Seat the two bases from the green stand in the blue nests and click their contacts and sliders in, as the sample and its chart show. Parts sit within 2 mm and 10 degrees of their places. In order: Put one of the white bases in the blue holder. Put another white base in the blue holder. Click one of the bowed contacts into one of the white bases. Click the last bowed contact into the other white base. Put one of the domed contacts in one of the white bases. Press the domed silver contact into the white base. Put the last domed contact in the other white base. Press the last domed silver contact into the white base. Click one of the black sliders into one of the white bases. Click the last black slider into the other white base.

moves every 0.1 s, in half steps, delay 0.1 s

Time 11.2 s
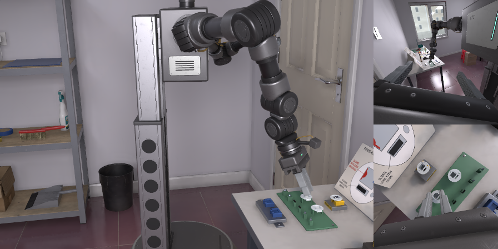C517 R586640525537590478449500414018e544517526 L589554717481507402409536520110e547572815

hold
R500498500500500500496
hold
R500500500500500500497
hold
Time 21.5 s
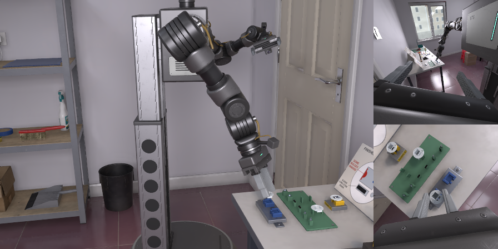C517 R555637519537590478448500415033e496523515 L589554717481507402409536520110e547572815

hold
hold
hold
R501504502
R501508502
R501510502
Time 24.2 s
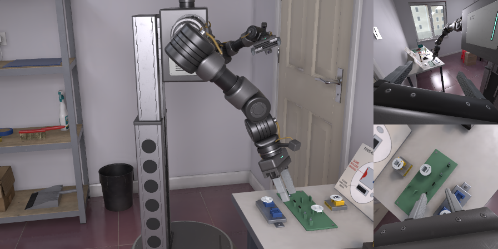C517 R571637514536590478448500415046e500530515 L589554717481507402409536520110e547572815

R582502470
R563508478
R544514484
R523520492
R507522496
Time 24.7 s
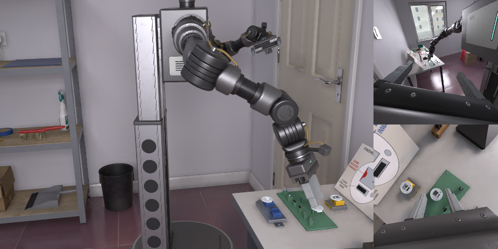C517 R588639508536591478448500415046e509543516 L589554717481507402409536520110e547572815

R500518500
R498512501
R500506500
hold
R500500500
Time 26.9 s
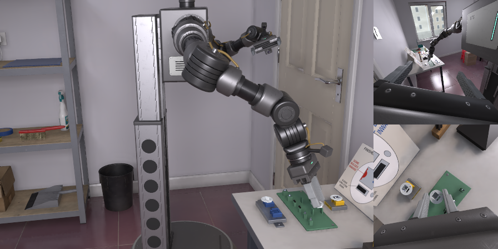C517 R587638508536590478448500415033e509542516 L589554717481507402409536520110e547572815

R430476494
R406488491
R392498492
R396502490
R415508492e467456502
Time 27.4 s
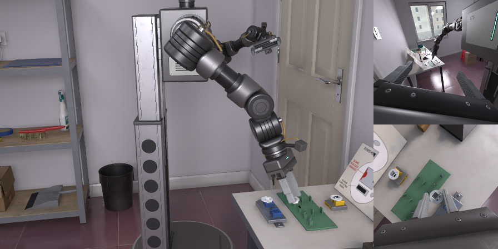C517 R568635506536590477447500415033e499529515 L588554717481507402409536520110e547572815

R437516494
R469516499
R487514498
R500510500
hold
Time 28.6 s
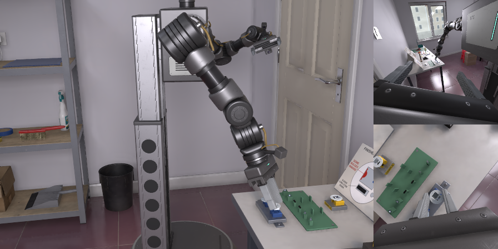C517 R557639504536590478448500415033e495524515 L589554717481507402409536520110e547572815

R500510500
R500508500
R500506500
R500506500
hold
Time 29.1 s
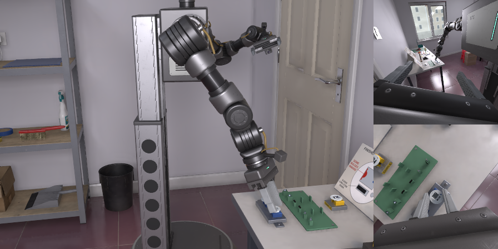C517 R557641504536590478448500415033e496525515 L589554717481507402409536520110e547572815

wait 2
R500500500500500500510
R500500500500500500509
R500498500
R500496500
R501488502
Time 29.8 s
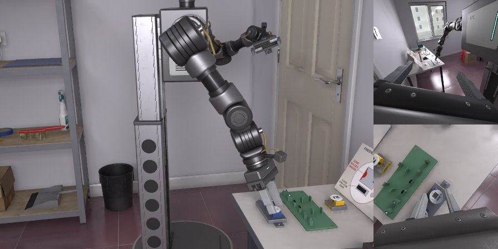C517 R557641504536590478448500415042e496526515 L589554717481507402409536520110e547572815

R501482502500502500500
R506480499504510503500
R517484497509520504500
R530488497517534509500
R541488495522548515500
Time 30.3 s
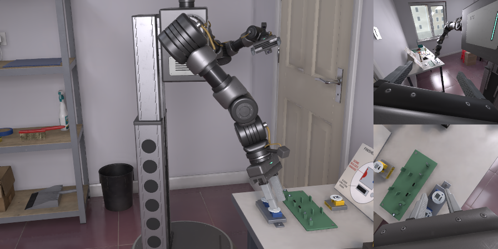C517 R559637504533592478440502420042e496524515 L588554717481507402409536520110e547572815

R547490494527560519500
R552496494530566520500
R550504495527564519500
R546510497526560518500
R537514497522550515500
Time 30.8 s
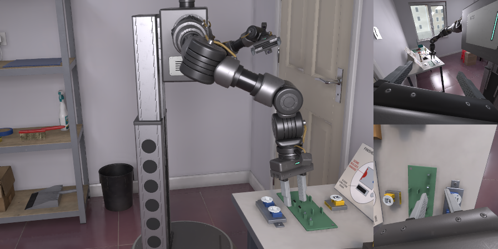C517 R571636503510599489408505460042e508539516 L589554717481507402409536520110e547572815

R530514499519540513500
R521512500512526509500
R512510500506514506500
R503512498501506502500
R499516498
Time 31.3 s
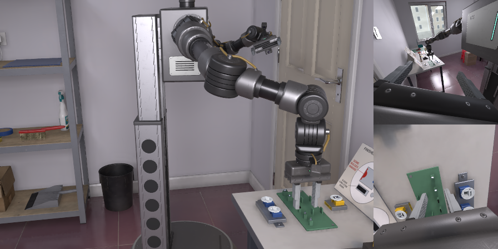C517 R577639503500600500401500485042e523549520 L589554717481507402409536520110e547572815

R499516498
R500512500
hold
hold
hold
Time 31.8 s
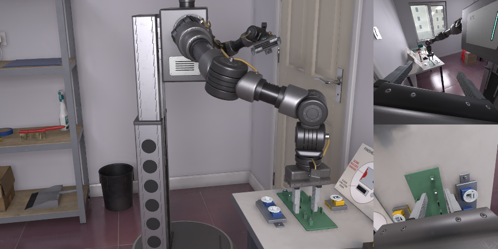C517 R577642503500600500401500486042e524551520 L589554717481507402409536520110e547572815

R500500500500500500460
R500500500500500500460
R500500500500500500460
R500500500500500500461
hold
hold
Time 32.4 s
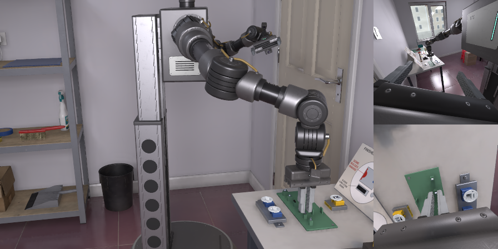C517 R577642503500600500401500486004e524551520 L589554717481507402409536520110e547572815

hold
hold
R500494500
R500488500
R500482500
R497478502
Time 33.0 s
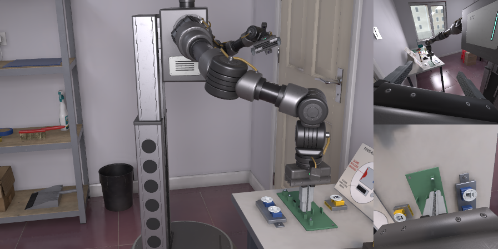C517 R577641503500600500401500485003e524550520 L589554717481507402409536520110e547572815

R485476511
R472476523498500501500
R451484539497500499500
R434490551495500498500
R425498558
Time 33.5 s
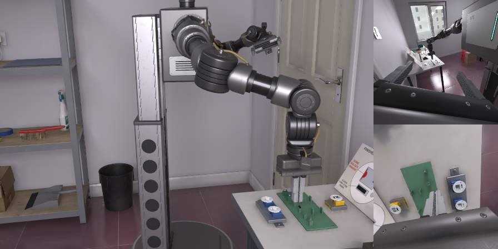C517 R570636508500600498401500486003e517545518 L589554717481507402409536520110e547572815

R426500560497500499500
R440506548
R458508535498500501500
R478512517
R492512507
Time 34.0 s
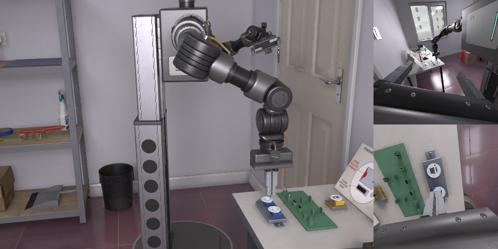C517 R556637519501600495401500486003e505535515 L588554717481507402409536520110e547572815

R498512501
R500510500
R499508498
R501506497
R502504499
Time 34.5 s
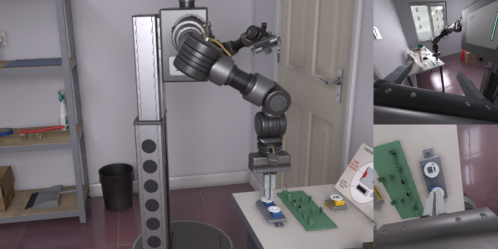C517 R555639519500600495401500486003e505536515 L589554717481507402409536520110e547572815

hold
R500502500
R499502498
R499504498504500500500
R500502500509500500500
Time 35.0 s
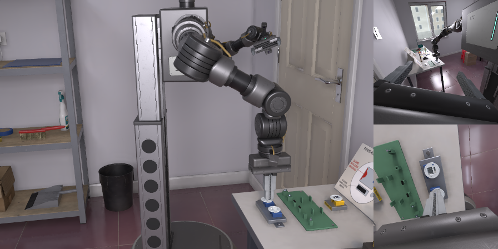C517 R555640519500600495401500486003e505537515 L589554717481507402409536520110e547572815

hold
R500500500
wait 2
R500504500
R500508500
R500510500
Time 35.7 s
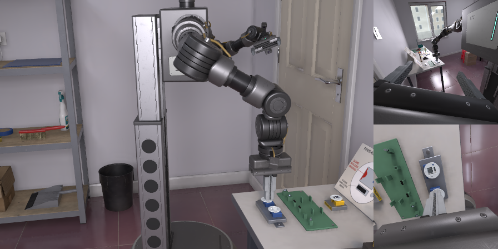C517 R555640519500600499401500486003e505537515 L589554717481507402409536520110e547572815

hold
R500506500
R500502500
R500500500
R500498500
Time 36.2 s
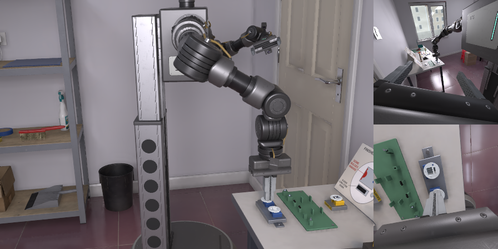C517 R555641519500600499401500486003e505537515 L589554718481507402409536520110e547572815

hold
hold
hold
R500500500500500500514
hold
hold
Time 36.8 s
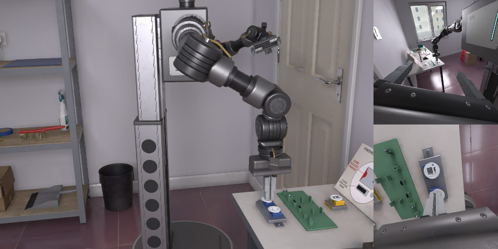C517 R555641519500600499401500486003e505537515 L589554717481507402409536520110e547572815

hold
hold
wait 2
R500498500
R500494500
R500486500
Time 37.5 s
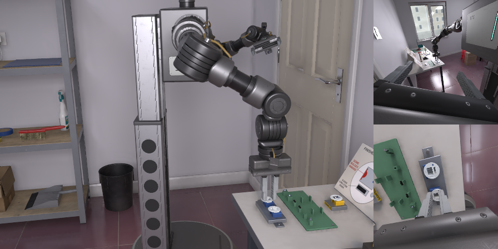C517 R555641519500600499401500486017e505537515 L589554717481507402409536520110e547572815

R504484495
R512488484
R528494468
R544496452
R557498438501500502500
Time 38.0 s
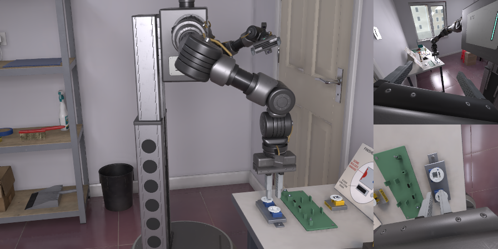C517 R559638515501600499401500486017e506537515 L588554717481507402409536520110e547572815

R563500428
R565500427
R562502431
R551504444500500500500
R537510459
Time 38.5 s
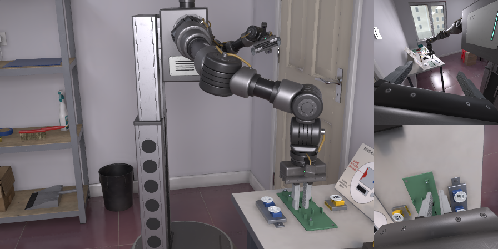C517 R574638498500600500401500486017e520548519 L589554717481507402409536520110e547572815

R522514474
R509518488
R504516495
R499512498
R500508500
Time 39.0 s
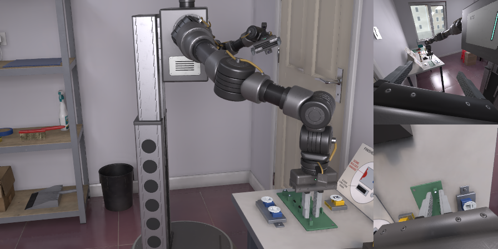C517 R578641494500600500401500486017e529552522 L589554717481507402409536520110e547572815

hold
hold
hold
R500498500500500500483
hold
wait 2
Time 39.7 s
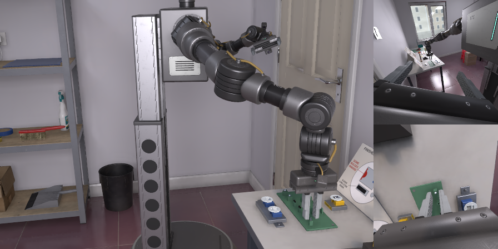C517 R578642494500600500401500486013e530553522 L589554717481507402409536520110e547572815

hold
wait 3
R500496500
R500490500
R500482500
R495476503
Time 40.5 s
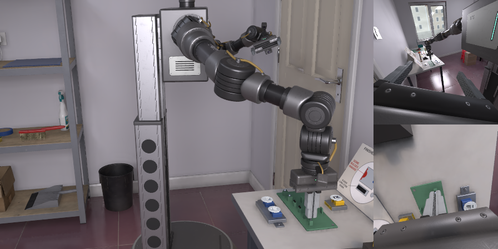C517 R578641494500600500401500486003e530552522 L589554717481507402409536520110e547572815

R478474510497500499500
R454474521
R428484536495500498500
R414492546495500498500
R417502549
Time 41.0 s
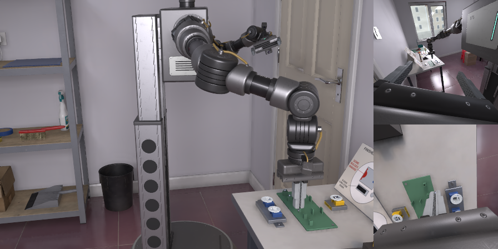C517 R568636499500600496401500486003e517546518 L589554717481507402409536520110e547572815

R436508538499500498500
R464512522500500500500
R488512507
R499512498
R499512498
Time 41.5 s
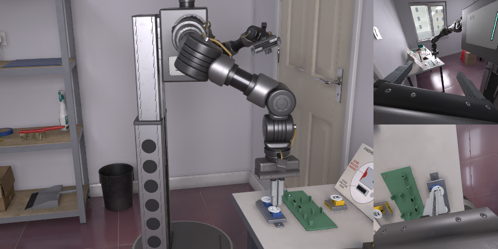C517 R557638505501600495401500486003e505536515 L589554717481507402409536520110e547572815

R499508498
R500506500
hold
R500504500
hold
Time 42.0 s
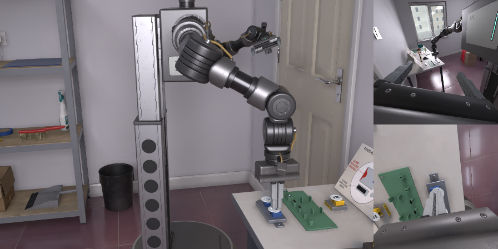C517 R557640505501600495401500486003e506538515 L589554717481507402409536520110e547572815

R500504500
R500502500504500500500
R500502500507500501500
R502500499507500501500
hold
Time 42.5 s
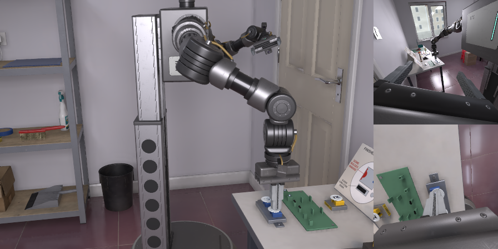C517 R557640504500600498401500486003e506538515 L589554717481507402409536520110e547572815

hold
hold
R497504499
R497508499
R497510499
hold
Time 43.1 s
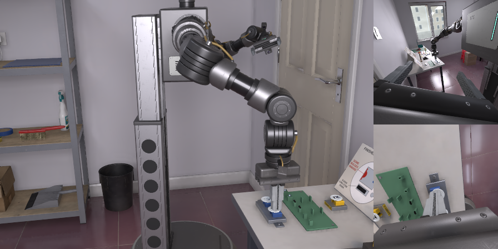C517 R557641504501600499401500486003e506539516 L589554718481507402409536520110e547572815

R500506500
R500502500
hold
R500500500
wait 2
R500500500500500500514
hold
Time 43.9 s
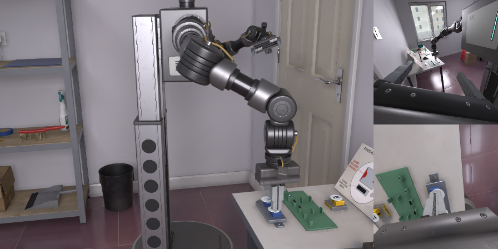C517 R557641504500600499401500486003e506539516 L589554717481507402409536520110e547572815

hold
hold
R500498500
hold
hold
hold
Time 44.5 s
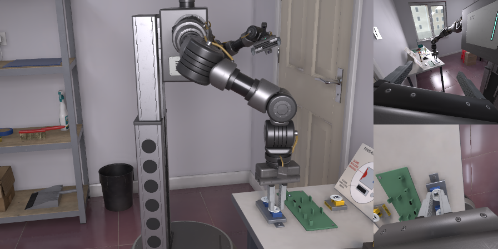C517 R557641504500600499401500486017e506539516 L589554717481507402409536520110e547572815

R500494500
R500488500
R502484508498500501500
R507488521497500499500
R519492542495500498500
R529496564492500498500
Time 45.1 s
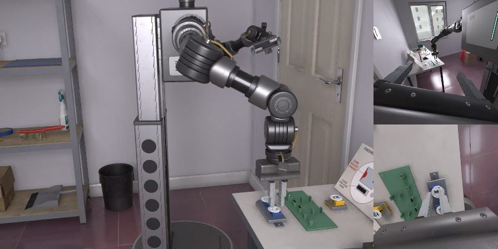C517 R558638506500600498401500486017e506538515 L589554717481507402409536520110e547572815

R537498582488500500500
R541500594486500499500e541532507
R542502596487500498500e550540511
R541502594487500498500
R532508578490500499500
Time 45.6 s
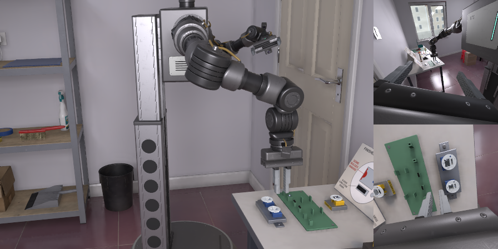C517 R566638525502599488401500486017e513544517 L589554717481507402409536520110e547572815

R525514557493500499500e550532516
R514520533496500500500e535514510
R506520515e522506506
R499518503e509504504
R497514499
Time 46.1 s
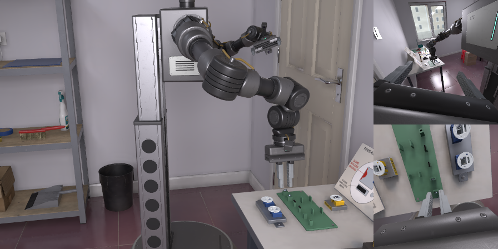C517 R572642538503598483401500486017e523551520 L589554717481507402409536520110e547572815

hold
hold
R500500500
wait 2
R500500500500500500483
hold
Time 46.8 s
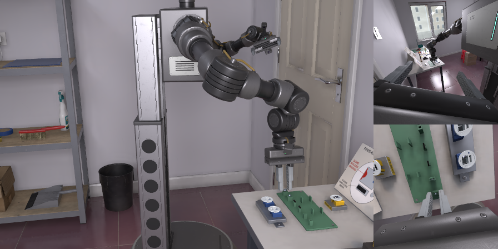C517 R572643538503598483401500486017e523551520 L589554717481507402409536520110e547572815

hold
hold
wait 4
R500496500
R500490500
R500482500
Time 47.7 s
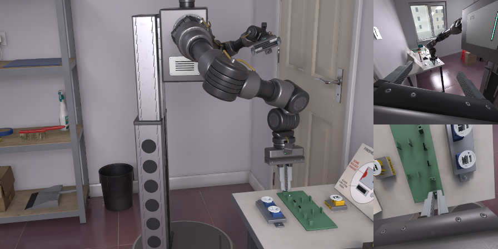C517 R572642538503598483401500486009e523551520 L589554717481507402409536520110e547572815

R496476497
R482474485505500502500e479462487
R465476467511500503500e454448480
R441484444517500502500e426442479
R428494433522500502500
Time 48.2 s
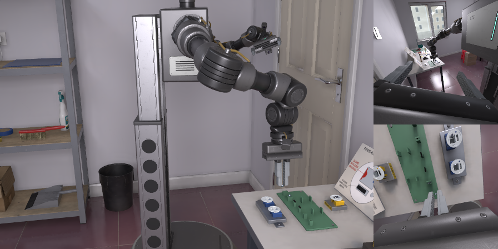C517 R567637534501599487401500486009e519545518 L589554718481507402409536520110e547572815

R431502433520500503500
R448508449516500500500
R473510472
R490510490503500501500
R500508500
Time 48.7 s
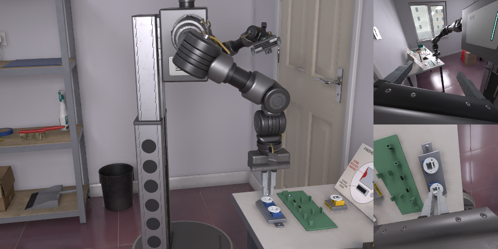C517 R555638522501600500401501486009e504534515 L589554717481507402409536520110e547572815

R501506502
R500504500
R500504500
hold
R500502500
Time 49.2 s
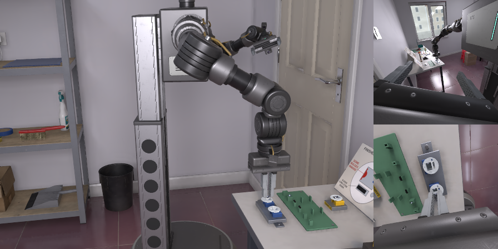C517 R555640522500600500401500485009e505535515 L589554717481507402409536520110e547572815

hold
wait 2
R499502503
R500504504
R499504503
R499504503
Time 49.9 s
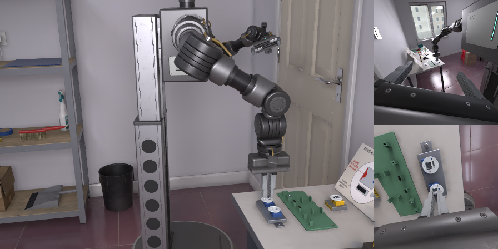C517 R555640522500600500401500485009e505536515 L589554717481507402409536520110e547572815

R498504501
hold
R500502500
hold
hold
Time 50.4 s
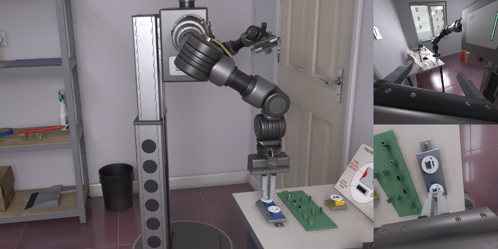C517 R555641522500600500401500486009e505536515 L589554717481507402409536520110e547572815

hold
hold
R500500500500500500510
R500500500500500500508
hold
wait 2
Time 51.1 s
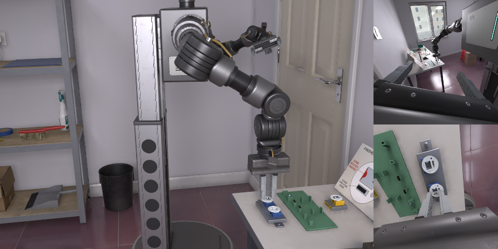C517 R555641522500600500401500485017e505536515 L589554717481507402409536520110e547572815

hold
R500496500
R498492501
R493492499
R486496499
R483500498
R485502497
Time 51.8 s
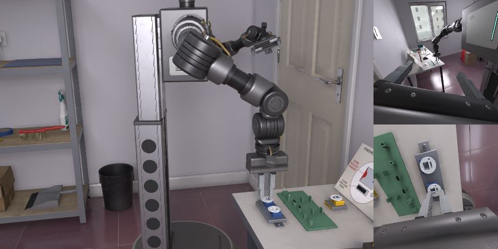C517 R553640522500600500401500486017e504535515 L589554717481507402409536520110e547572815

R490504499
R495506498
R498510501
R500512500
R500512500
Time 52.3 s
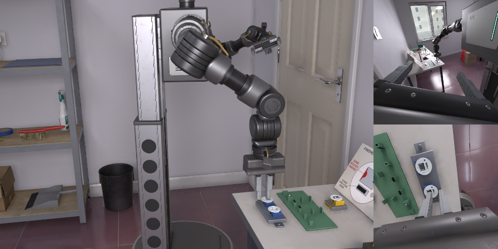C517 R551641522500600500401500486017e503534515 L589554717481507402409536520110e547572815

R500512500
hold
hold
R500506500
R500498500
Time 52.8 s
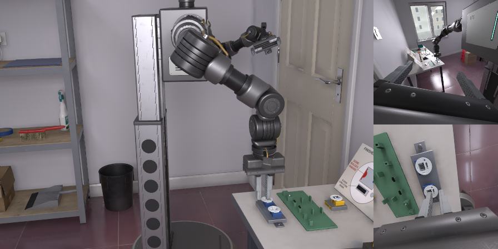C517 R551641522501600500401500486017e503534515 L588554718481507402409536520110e547572815

R500490500
R503482501
R520480507496500500500
R546484516490500499500
R575494527483500498500
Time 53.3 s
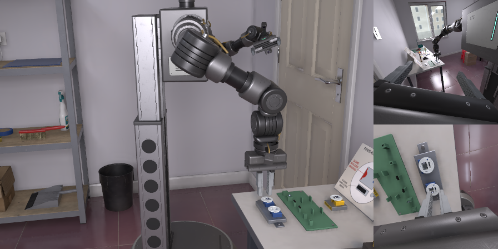C517 R554638523500600498401500486017e503534515 L588554717481507402409536520110e547572815

R591500531480500497500
R587510529480500497500
R567518522483500498500
R535524513
R512520505
